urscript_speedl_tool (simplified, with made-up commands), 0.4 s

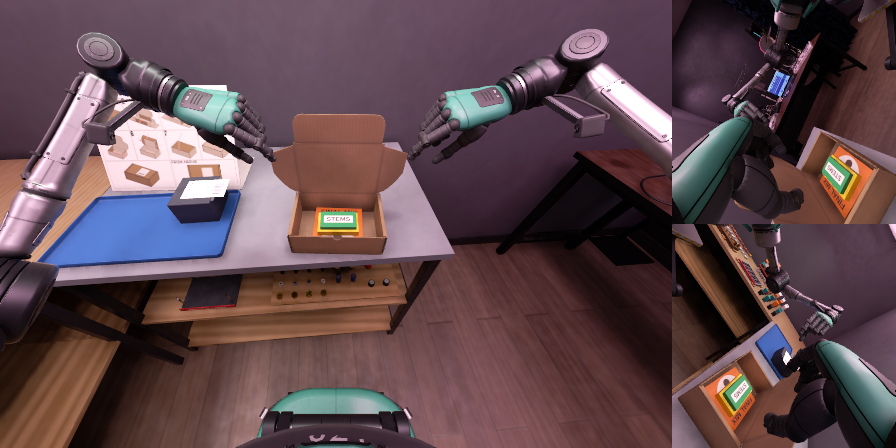R 171 234 374, -42 89 18, -87 -34 -34, 32, tips 15 15 125, 15 80 125, 6 43 74, -10 40 66, -21 39 60. L -145 232 368, 46 86 22, -84 34 43, 31, tips 15 -15 124, 15 -79 125, 6 -43 75, -10 -40 66, -22 -40 60. Base. Head 0 41. Camera 1287, 0 75 66, 100 0 0

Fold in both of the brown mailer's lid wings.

right: speedl(in_tool([-0.148, -0.048, 0.048, -0.15, -0.28, -0.43]), a=5)
right: rq_move(170)
right: set_thumb([0.000, 0.000, 0.000])
right: set_index([0.000, 0.000, 0.000])
right: set_middle([0.000, 0.000, 0.000])
right: set_ring([0.000, 0.000, 0.000])
right: set_little([0.000, 0.000, 0.000])
left: speedl(in_tool([-0.145, 0.092, 0.043, 0.06, -0.01, 0.14]), a=5)
left: rq_move(171)
left: set_thumb([0.000, 0.000, 0.000])
left: set_index([0.000, 0.000, 0.000])
left: set_middle([0.000, 0.000, 0.000])
left: set_ring([0.000, 0.000, 0.000])
left: set_little([0.000, 0.000, 0.000])
set_base([0.000, 0.000, 0.000])
set_head([0.00, 0.00])
